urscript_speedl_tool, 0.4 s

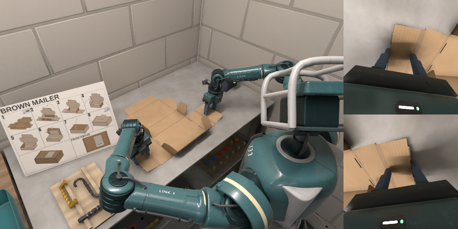R 205 805 927, -9 99 -8, 74 12 67, 55. L -134 804 613, 9 99 9, 72 -12 68, 55. Base. Camera 825, 0 67 74, 100 0 0

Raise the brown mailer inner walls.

speedl(in_tool([0.002, -0.033, -0.083, 0.61, 0.00, -0.01]), a=5) # right
rq_move(129) # right
speedl(in_tool([0.003, 0.036, -0.085, -0.61, 0.00, -0.01]), a=5) # left
rq_move(130) # left
set_base([0.000, 0.000, 0.000])
